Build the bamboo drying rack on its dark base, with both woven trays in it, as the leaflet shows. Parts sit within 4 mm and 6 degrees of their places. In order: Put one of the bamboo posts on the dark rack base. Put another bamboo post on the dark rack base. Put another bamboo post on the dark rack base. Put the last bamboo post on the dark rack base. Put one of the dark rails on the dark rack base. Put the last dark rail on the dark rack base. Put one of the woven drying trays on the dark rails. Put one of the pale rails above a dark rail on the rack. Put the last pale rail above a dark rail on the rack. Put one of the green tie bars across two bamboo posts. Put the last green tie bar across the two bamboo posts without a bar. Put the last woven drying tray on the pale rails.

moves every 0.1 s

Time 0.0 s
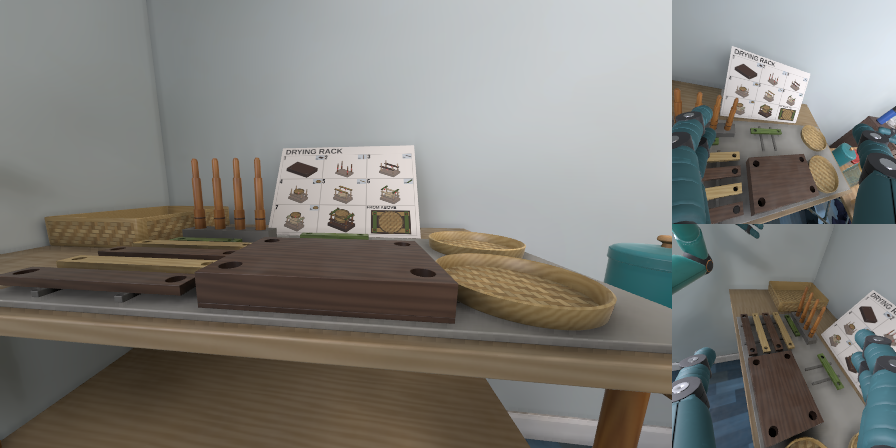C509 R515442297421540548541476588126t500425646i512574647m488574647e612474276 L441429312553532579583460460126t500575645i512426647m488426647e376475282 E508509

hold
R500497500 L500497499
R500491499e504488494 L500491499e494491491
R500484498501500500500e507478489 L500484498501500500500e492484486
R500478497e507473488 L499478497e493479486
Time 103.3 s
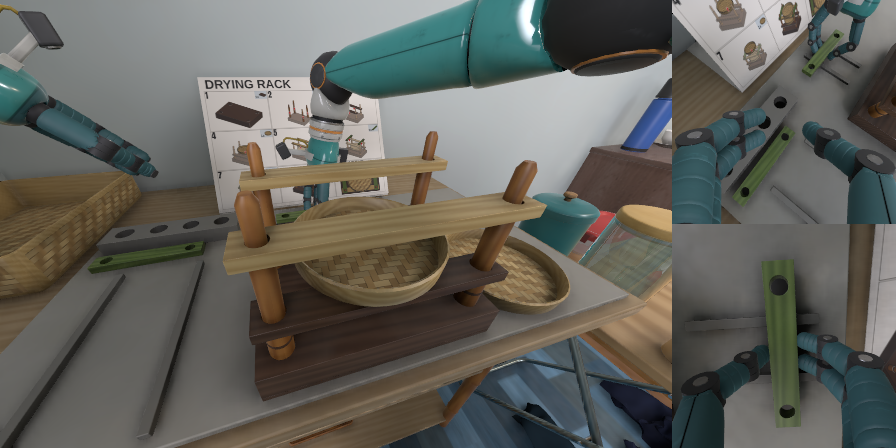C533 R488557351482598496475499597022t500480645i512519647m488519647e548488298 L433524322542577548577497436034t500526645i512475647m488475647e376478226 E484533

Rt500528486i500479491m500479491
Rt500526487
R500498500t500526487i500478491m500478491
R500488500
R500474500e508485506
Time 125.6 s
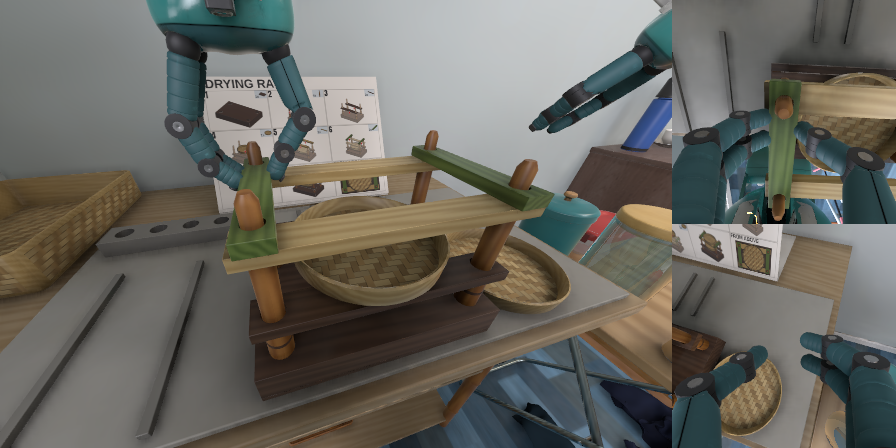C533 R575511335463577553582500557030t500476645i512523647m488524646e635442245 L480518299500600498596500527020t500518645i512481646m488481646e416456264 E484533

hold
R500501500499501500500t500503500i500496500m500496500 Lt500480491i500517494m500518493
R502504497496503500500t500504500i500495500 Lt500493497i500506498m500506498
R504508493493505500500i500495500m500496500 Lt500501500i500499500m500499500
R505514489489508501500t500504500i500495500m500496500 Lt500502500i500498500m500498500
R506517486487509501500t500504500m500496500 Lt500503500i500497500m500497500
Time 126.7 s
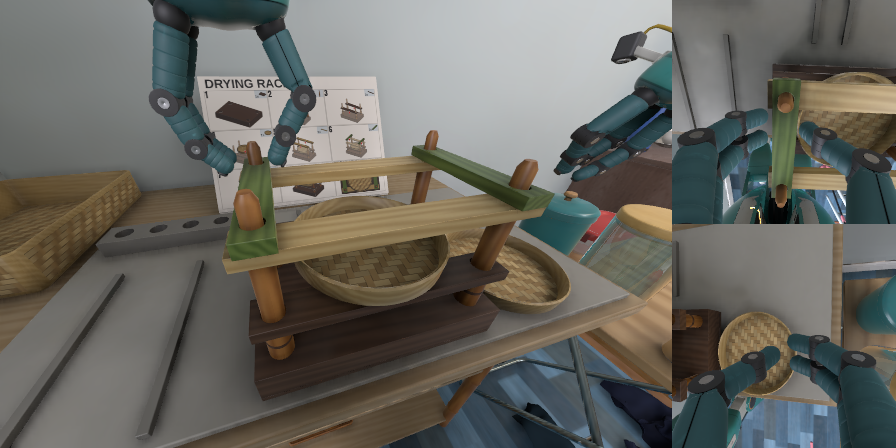C533 R581525323472592528594519530006t500489643i512511645m488512645e635445248 L480513299500600499597500525029t500523645i512477646m488477646e415454263 E484533

R508519485485511500500m500503502 L482479498509511498500
R507518485485511501500m500504502 L478484498510514498500i500499500
R507520486485510501500 L477488500510515498500m500499500
R505527487487509500500 L477494504510514497500
R501532489489507500500e498513514 L476500507511514497500
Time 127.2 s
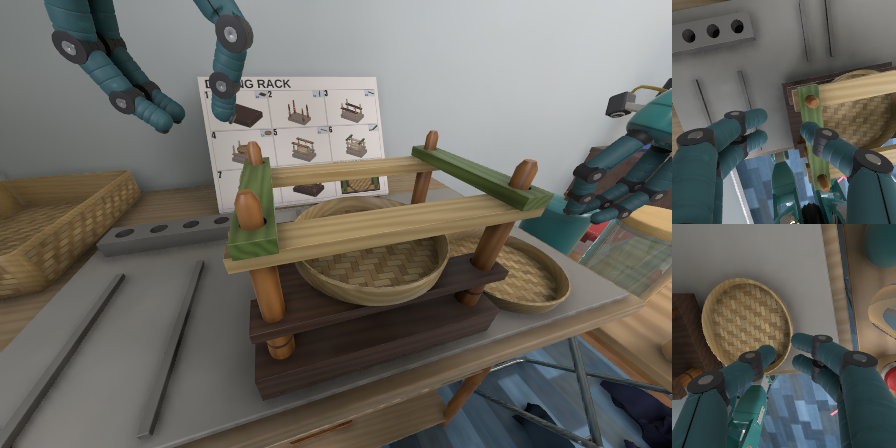C533 R585536316474596508596526507014t500484646i512515647m488515646e635451253 L470505300506599516600494503031t500524645i512477646m488477646e400451253 E484533

R499530494494504500500 L474506510511514498500
R496523499498502500500 L472511513510514498500
R498514499 L472514516510514497500
L473516516511514497500
L472517516511514498500
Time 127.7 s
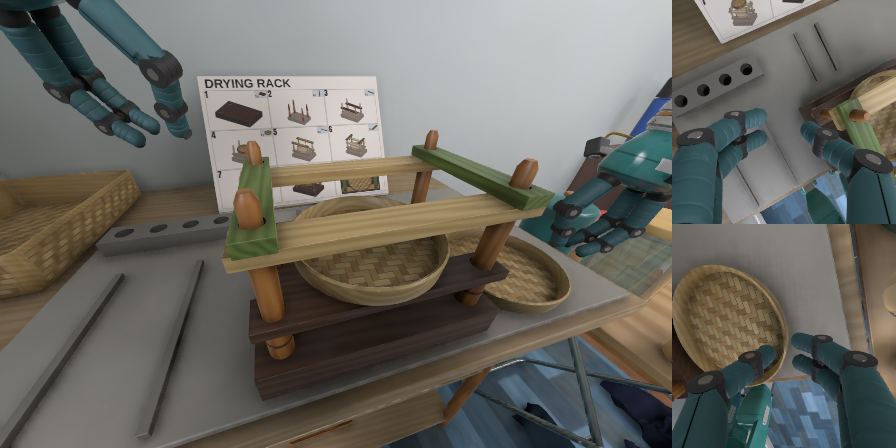C533 R584548313474597501597526499014t500483646i512515647m488515646e634456257 L454511308519592534595491472031t500524645i512476646m488476647e385458241 E484533

L472517516511514498500
L472518517511514497500
L473517516511514497500
L473516516511514498500
L475515515510513498500
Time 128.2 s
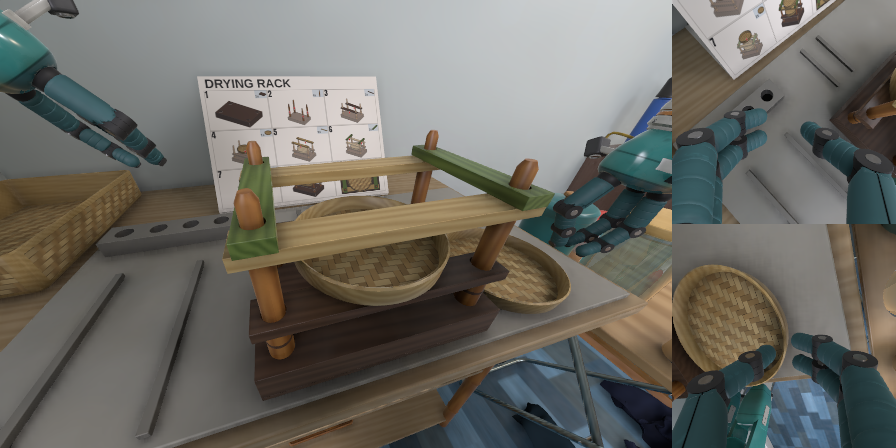C533 R584548313474597502597526499014t500483646i512515647m488515646e634456257 L440519316533583545585494448031t500524645i512476646m488476647e377468230 E484533

L480513512508510498500
L487509508506507498500
L493504504503504499500
L498501501
hold
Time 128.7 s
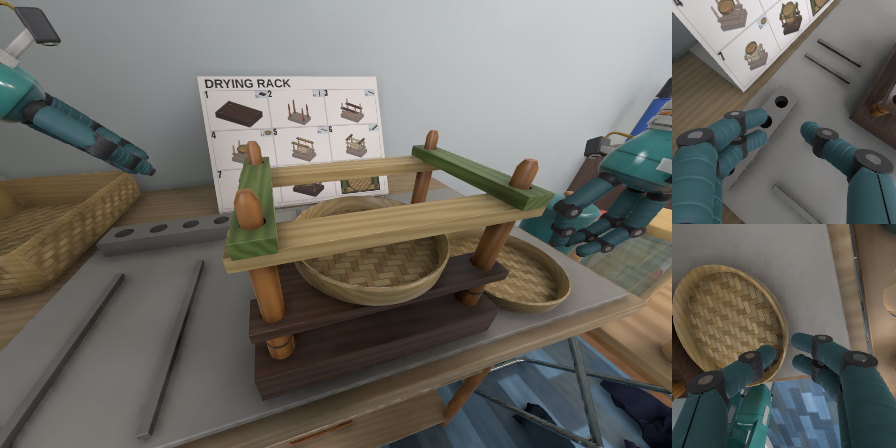C533 R584548313474597502597526499014t500483646i512515647m488515646e634456257 L432524321541577549577499436031t500524645i512476646m488476647e375472227 E484533

hold
hold
hold
R497510500500499500500
R494519501
R494521501
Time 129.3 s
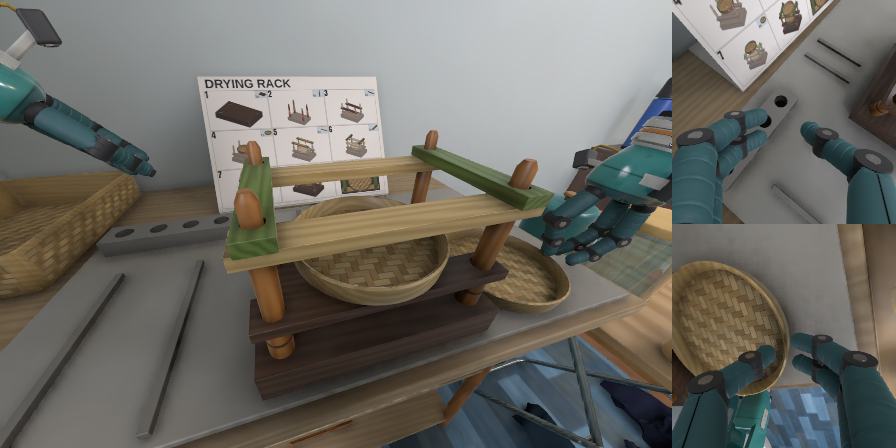C533 R582553314474597501597526500014t500483646i512515647m488515646e633458259 L432524321541577548577499436031t500524645i512476646m488476647e375472227 E484533

R496518501
R498511500
hold
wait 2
Rt500505500i500496500m500496500
Ri500495500m500495500
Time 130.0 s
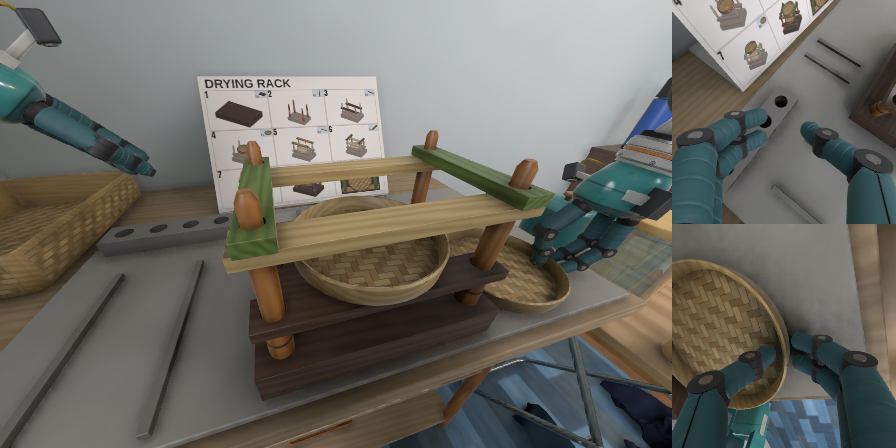C533 R581557314474597501597526500013t500484646i512514647m488515647e633461260 L432524321541577548577499436031t500524645i512476646m488476647e376472227 E484533

Rt500505500i500494500m500495500
Rt500505500i500494500m500495500
Rt500505500i500494500m500495500
Rt500505500i500499500m500495500
Rt500502499i500497499m500499500
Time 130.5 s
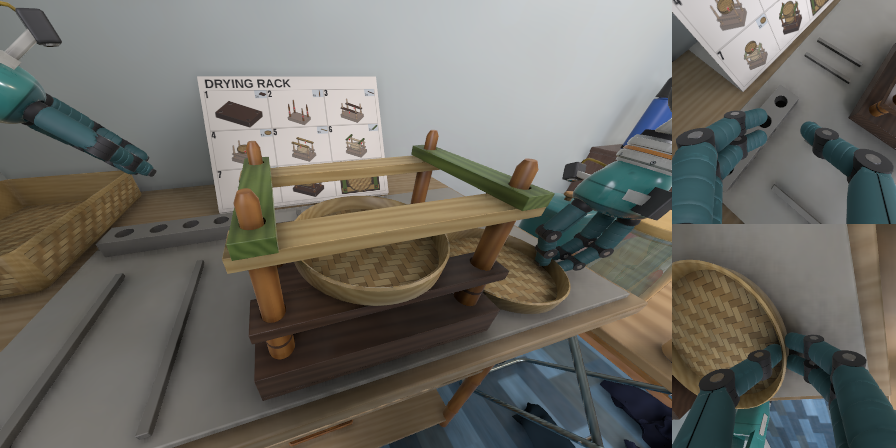C533 R582557314474597501597526500001t500491646i512509648m488508647e633461260 L432524321541577548577499436031t500524645i512476646m488476647e375472227 E484533

Rt500511494i500490495m500492496
R499498500t500521488i500482491m500484492
R499487500t500527483i500477488m500479489
R500474500m500480489
R501462500
R500453500 L500500500
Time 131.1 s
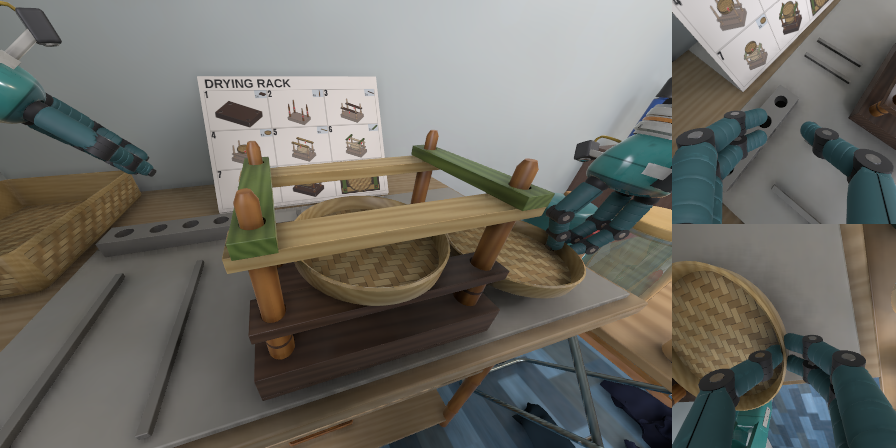C533 R581547314474597502597526500000t500492645i512507646m488507646e634456257 L432524321541577548577499436031t500524645i512476646m488476647e375472227 E484533

R500448500
R500448500
R500447501
R500447501
R499447501
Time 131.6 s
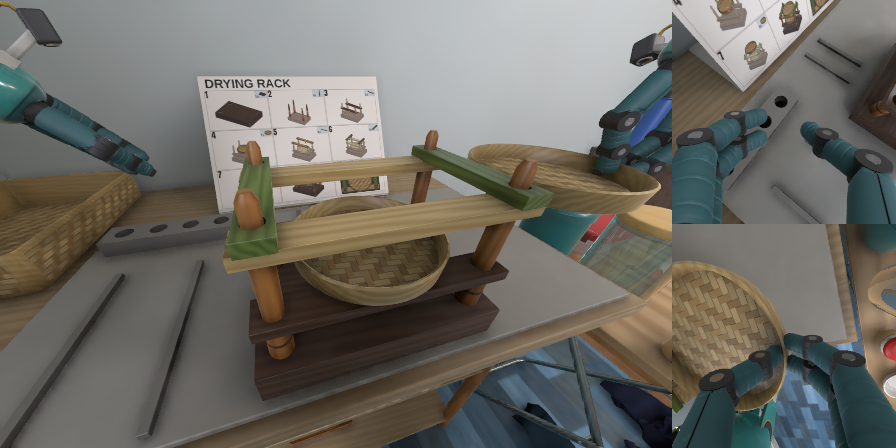C533 R582517314474597502597526500000t500492645i512507646m488507646e634445250 L432524321541577548577499436031t500524645i512476646m488476647e376472227 E484533

R497449501500498501500
R488460501500493501500
R478474502499487500500
R472488504499483500500
R470497505500481500500
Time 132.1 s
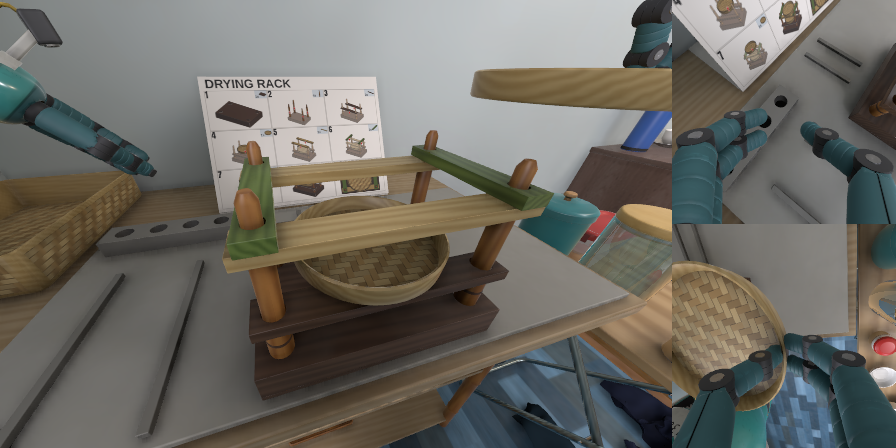C533 R575499314474597498596526513000t500493645i512507646m488507646e632446256 L433524321541577548577499436031t500524645i512476646m488476647e376472227 E484533

R469501504500481500500e487511529
R469502503500482501500
R469501503500482501500
R470501503500482500500
R470501503500481500500
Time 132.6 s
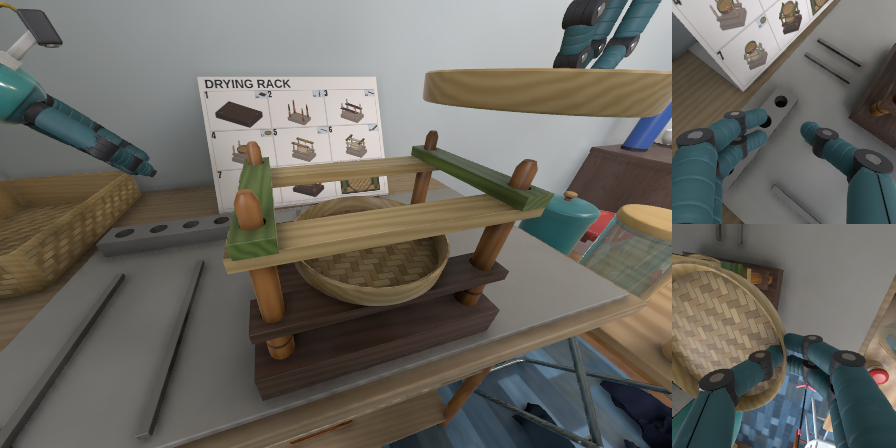C533 R556499316477597488583526549000t500493645i512507646m488507646e623453272 L432524321541577548577499436031t500524645i512476646m488476647e376472227 E484533

R469501503500481501500
R469501503500482501500
R469501503500482500500
R469501503500482500500
R469501503500481500500
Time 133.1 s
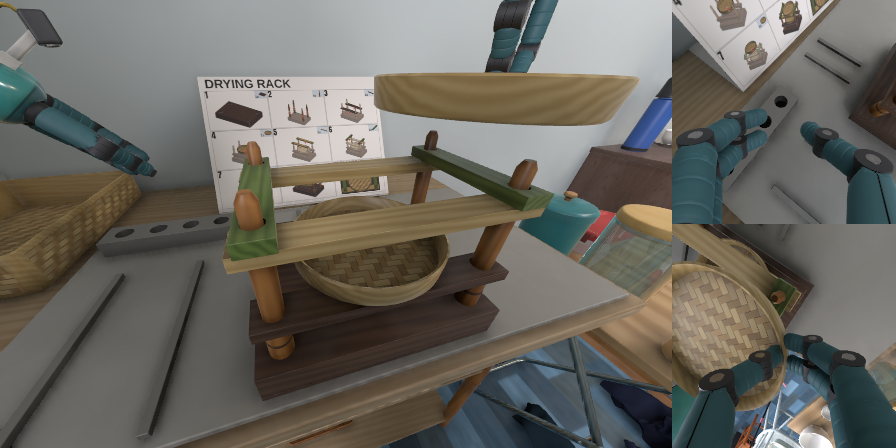C533 R540500317482597481563526573000t500493645i512507646m488507646e609458286 L433524321541577548577499436031t500524645i512476646m488476647e376472227 E484533

R470501503500481500500
R469501503500482501500
R469501503500482501500
R469501503500482500500
R468501503500482500500
